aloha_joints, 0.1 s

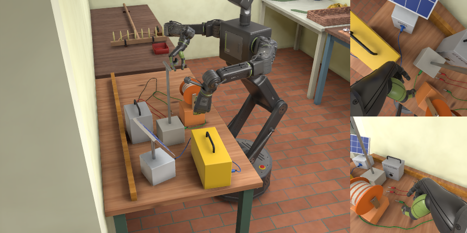R joints 87 42 -75 127 56 -81 105, 456 -52 1072, 8 46 -89, 98 -19 -1, 16, tips 15 25 124, 15 69 125, 7 43 74, -10 40 66, -21 39 60. L joints 101 44 -104 49 120 -84 61, 584 318 1035, -25 -77 -59, -47 -44 77, 16, tips 16 -25 125, 15 -68 125, 6 -44 75, -10 -40 66, -21 -39 60. Torso joints 425. Base. Camera 1388 1535 1891, -42 -74 -53, -86 51 -3
[1.760, 0.776, -1.821, 0.853, 2.101, -1.472, 1.073, 0.17, 0.016, -0.025, 0.125, 0.015, -0.068, 0.125, 0.006, -0.044, 0.075, -0.010, -0.040, 0.066, -0.021, -0.039, 0.060, 1.523, 0.733, -1.306, 2.214, 0.984, -1.418, 1.824, 0.17, 0.015, 0.025, 0.124, 0.015, 0.069, 0.125, 0.007, 0.043, 0.074, -0.010, 0.040, 0.066, -0.021, 0.039, 0.060, 0.425, 0.000, 0.000, 0.000]

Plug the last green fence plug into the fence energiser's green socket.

[1.760, 0.778, -1.821, 0.853, 2.101, -1.473, 1.071, 0.16, 0.016, -0.024, 0.124, 0.015, -0.068, 0.125, 0.006, -0.043, 0.074, -0.010, -0.040, 0.067, -0.021, -0.039, 0.059, 1.524, 0.730, -1.307, 2.214, 0.984, -1.421, 1.826, 0.17, 0.016, 0.024, 0.124, 0.015, 0.068, 0.125, 0.007, 0.043, 0.074, -0.010, 0.040, 0.066, -0.021, 0.039, 0.060, 0.425, 0.006, -0.032, 0.055]
